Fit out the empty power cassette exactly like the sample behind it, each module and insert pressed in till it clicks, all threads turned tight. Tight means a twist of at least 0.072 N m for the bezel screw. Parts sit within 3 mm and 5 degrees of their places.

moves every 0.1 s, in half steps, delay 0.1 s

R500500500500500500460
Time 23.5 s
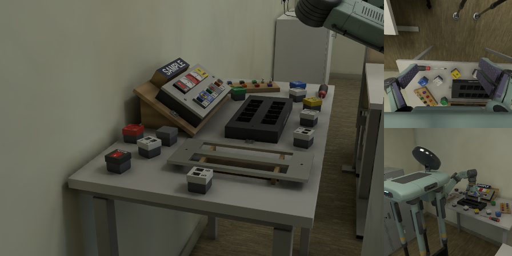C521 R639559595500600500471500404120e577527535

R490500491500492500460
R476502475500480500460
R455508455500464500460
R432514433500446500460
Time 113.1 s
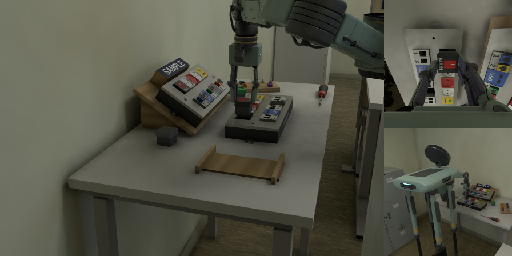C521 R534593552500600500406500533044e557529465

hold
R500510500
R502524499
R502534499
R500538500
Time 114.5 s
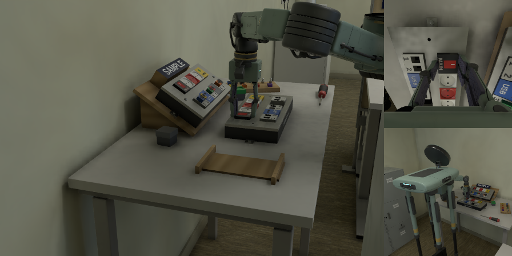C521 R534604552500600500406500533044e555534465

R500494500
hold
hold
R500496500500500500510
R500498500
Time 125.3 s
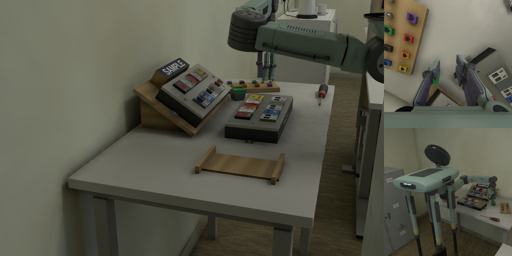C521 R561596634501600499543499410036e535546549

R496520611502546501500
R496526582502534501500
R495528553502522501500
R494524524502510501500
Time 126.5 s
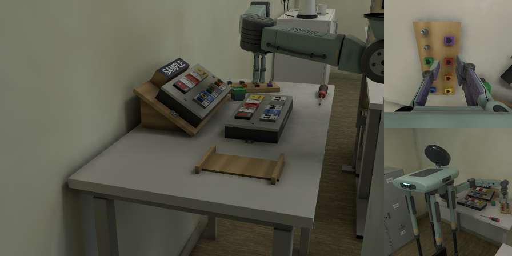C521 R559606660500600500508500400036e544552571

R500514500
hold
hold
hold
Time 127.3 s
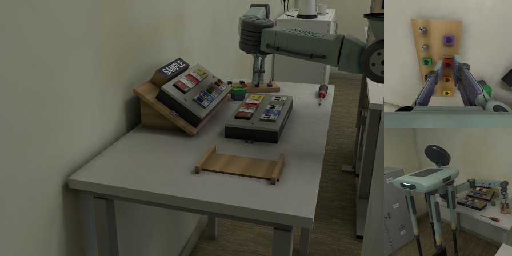C521 R559606660500600500510500401020e544552570

R498460414500468500500
R498462389498460499500e458484403
R499468374498454499500e459490391
R500474372498454499500
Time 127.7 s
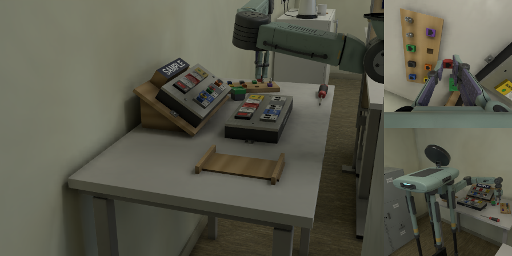C521 R559597642499600501531501405020e537547555

R499478370498452499500
R499480370498452499500
R499484370498452499500
R499488370497452497500
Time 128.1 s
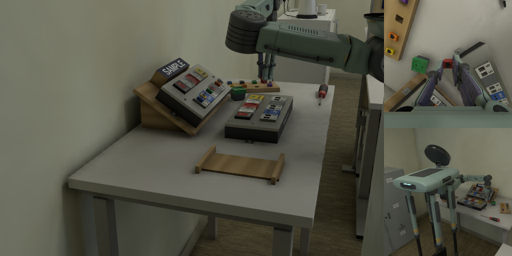C521 R559592615499600501562502421020e531544530

R499490368497452497500
R499494370498452499500
R500502380498456499500
R499508401498464499500
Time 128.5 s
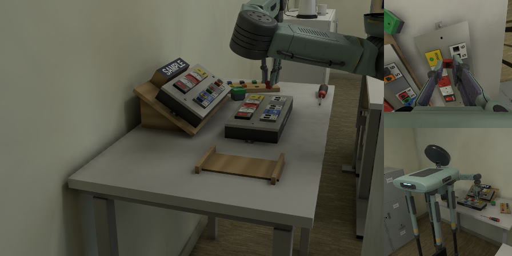C521 R559590588499600501585501447020e534542501

R500514430498474499500
R500516452498482499500e517518452
R498516478e507516478
R498516492500496500500
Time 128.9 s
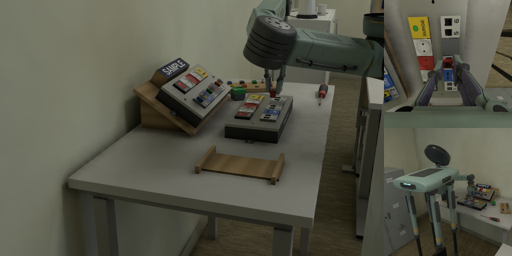C521 R559592572500600500594500465020e539544484

R499510498
R502504499
R500502500
hold
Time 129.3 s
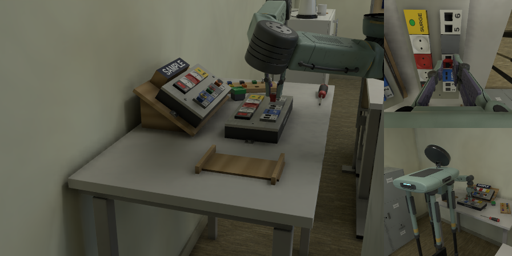C521 R559595570500600500594500467020e540546483

hold
hold
R502512499
R502524499
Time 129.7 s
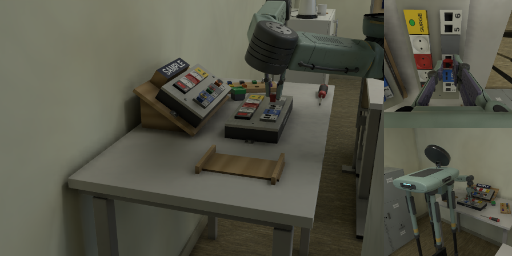C521 R559595570500600500594500467020e539546483

R500532500
R500534500
R500532500
R500526500500502500500
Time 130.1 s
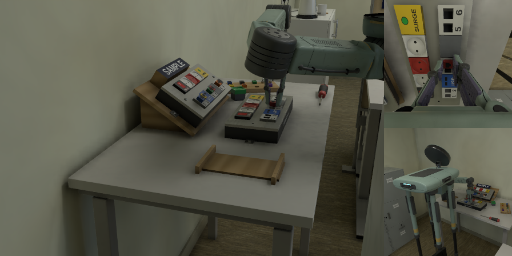C521 R559601571500600500594500467020e539549483

R500522500
hold
hold
R500510500
R500498500
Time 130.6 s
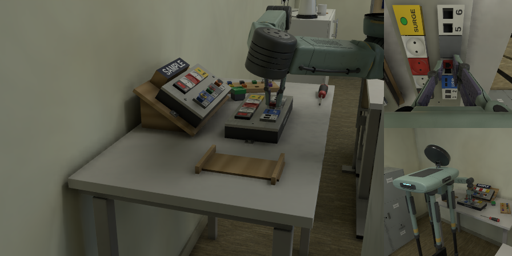C521 R559602571499600500594501466020e539549483

R500496500
R500496500500500500500
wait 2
R500498500500500500510
R500500500
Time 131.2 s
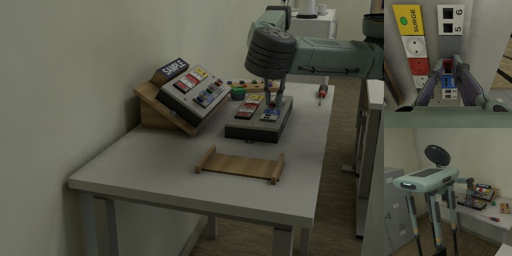C521 R559602571500600500594500466020e539549483

hold
hold
hold
hold
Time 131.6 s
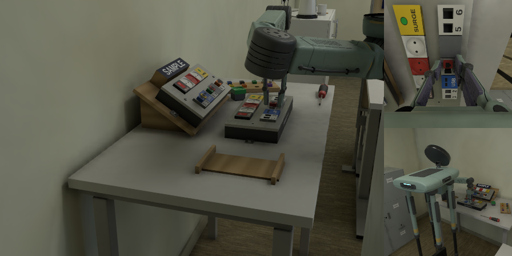C521 R559602571500600500594500466030e539549483

hold
R499484502500502500506
R499468511500504500500
R495464538500514500500
R491470570500526500500
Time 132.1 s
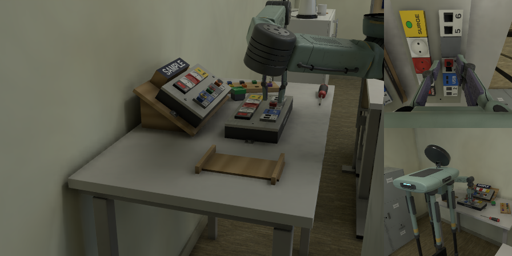C521 R559597572500600500593500464036e539547484

R486480599500536500500
R484488614500542500500
R484494622500546500500
R483496624500546500500
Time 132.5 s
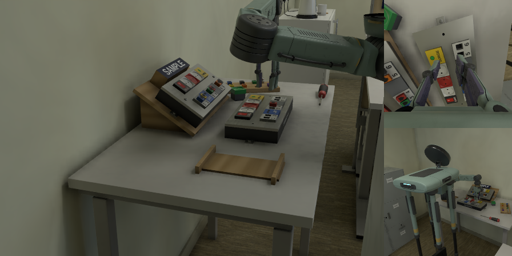C521 R556593594500600500580500440036e533544504

R483502624501546502500e492514622
R483504624502548501500e501514617
R484508624502548501500
R482510622502546501500
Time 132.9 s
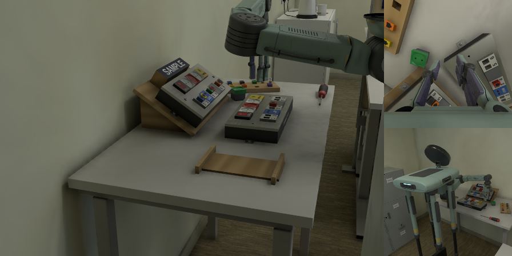C521 R552593620501600499555499417036e531546530

R483514624502546501500
R482520622502546501500
R483524612502542501500
R485526601502538501500
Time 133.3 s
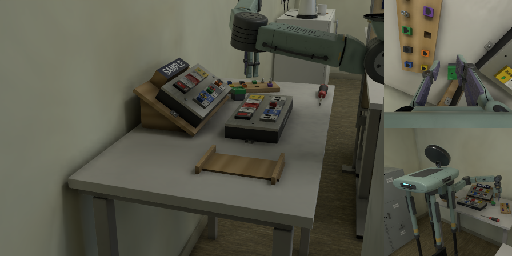C521 R549596645501600499525499403036e536548554

R489530571502526501500
R493528543502516501500
R494522518
R497514505
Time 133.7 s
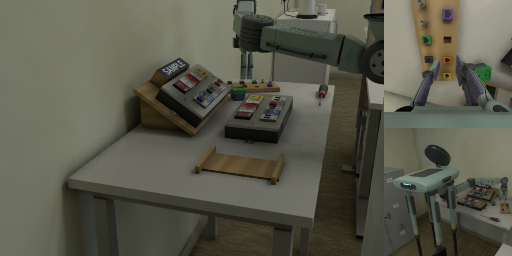C521 R547602659501600499508499400036e544551569

R500506500502500501500
R500502500
hold
hold
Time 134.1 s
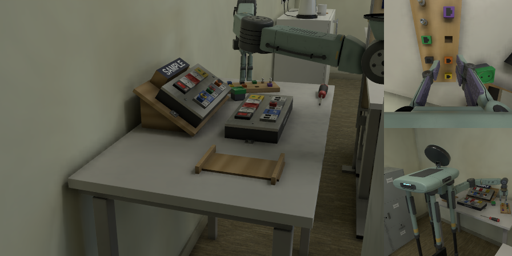C521 R547603659500600500507500400036e543551569

R499516498500498500500
R499530498500494500500
R498534499500494500500
R498526501500496500473
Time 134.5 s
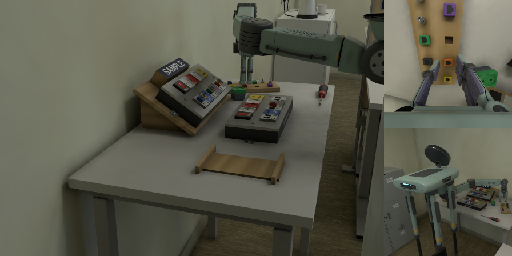C521 R547607659500600500510500401036e543553569

R500514500
R500504500500502500500
hold
hold
